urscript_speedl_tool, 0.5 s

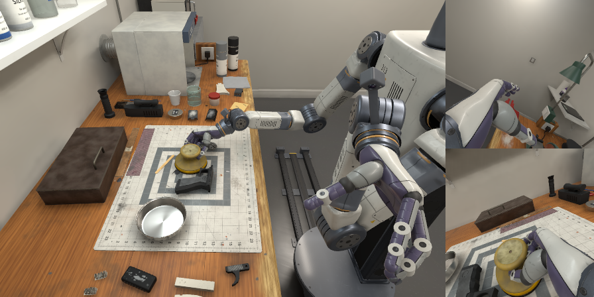R -119 664 794, -43 57 -70, -87 -4 50, 30, tips 15 15 124, 15 76 125, 6 44 71, -10 40 64, -21 39 57. L 155 288 197, -77 37 -52, -51 15 85, 96, tips 15 12 123, 21 -106 124, 4 -106 125, -13 -107 122, -28 -104 102. Base. Camera 709, 0 63 78, 100 0 0

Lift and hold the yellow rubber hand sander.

speedl(in_tool([0.037, 0.001, -0.025, 0.00, 0.00, 0.00]), a=5) # right
rq_move(221) # right
set_thumb([0.000, 0.002, -0.001]) # right
set_index([0.000, -0.004, 0.000]) # right
set_middle([0.000, 0.000, -0.009]) # right
set_ring([0.000, 0.000, -0.009]) # right
set_little([0.000, 0.001, -0.003]) # right
speedl(in_tool([0.008, 0.041, 0.012, -0.10, 0.00, 0.26]), a=5) # left
rq_move(91) # left
set_thumb([0.000, -0.044, 0.003]) # left
set_index([0.000, 0.045, 0.002]) # left
set_middle([0.000, 0.045, 0.000]) # left
set_ring([0.000, 0.046, 0.000]) # left
set_little([0.002, 0.041, 0.013]) # left
set_base([0.000, 0.000, 0.000])
